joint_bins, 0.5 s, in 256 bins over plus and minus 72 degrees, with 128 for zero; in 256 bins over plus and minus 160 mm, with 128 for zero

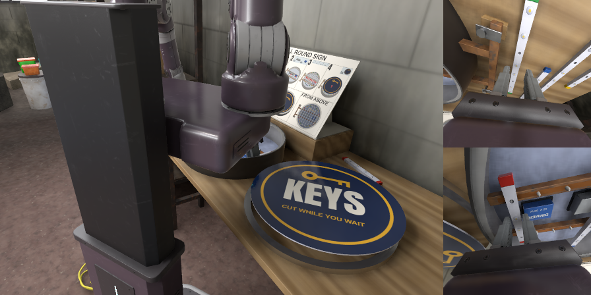R joints -31 17 86 69 84 -16 -24, 346 -86 52, 27 -15 -95, 50 86 0, 25. L joints 21 59 28 67 48 17 -89, 542 319 61, 29 -13 -95, 39 92 0, 32. Torso joints 875. Base. Camera -457 -403 530, 78 43 -46, 49 -87 2

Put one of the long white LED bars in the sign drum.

132 112 115 154 130 129 119 73 124 150 117 115 117 129 142 87 129 128 128 128
